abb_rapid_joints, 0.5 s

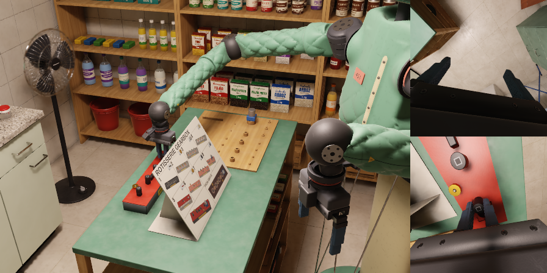R joints 65 58 -83 92 -104 75 -10, 783 -438 81, 0 0 -100, 70 -71 0, 20. L joints 116 76 -105 102 98 -98 26, 693 582 486, 0 0 -100, 0 100 0, 110. Torso joints 889. Base. Camera 1138 1199 1135, -27 -82 -50, -94 33 -3
T_ROB_R: MoveAbsJ [64.6,58.1,-83.2,91.8,-104.3,75.5,-9.8], vmax, fine, tool0;
T_ROB_R: g_MoveTo 20.5;
T_ROB_L: MoveAbsJ [115.7,76.2,-104.9,102.0,97.8,-98.3,25.6], vmax, fine, tool0;
T_ROB_L: g_MoveTo 110.0;
Set_torso [888.7];
Set_base [0.0,0.0,0.0];

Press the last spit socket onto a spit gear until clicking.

T_ROB_R: MoveAbsJ [64.0,57.7,-83.4,90.8,-104.6,74.8,-10.2], vmax, fine, tool0;
T_ROB_R: g_MoveTo 0.5;
T_ROB_L: MoveAbsJ [115.6,75.9,-105.0,101.7,97.9,-98.3,25.6], vmax, fine, tool0;
